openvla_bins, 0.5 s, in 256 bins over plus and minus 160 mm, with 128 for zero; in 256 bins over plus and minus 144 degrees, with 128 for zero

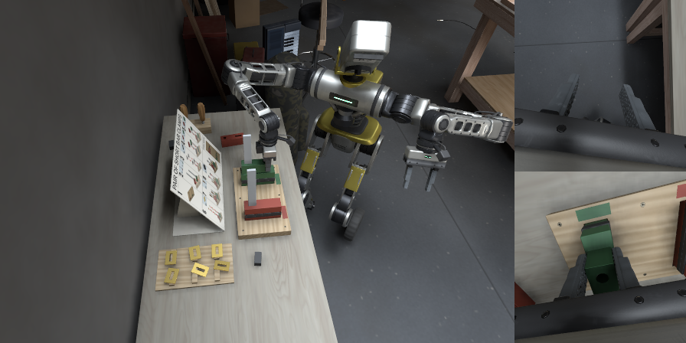R 39 -27 1358, -1 69 72, 11 72 -68, 34. L 505 45 1091, -7 92 38, -98 -13 13, 57. Base. Camera 1102, -1 -68 -74

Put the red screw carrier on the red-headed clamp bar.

127 125 125 128 128 128 125 128 128 128 128 128 128 131 128 128 128
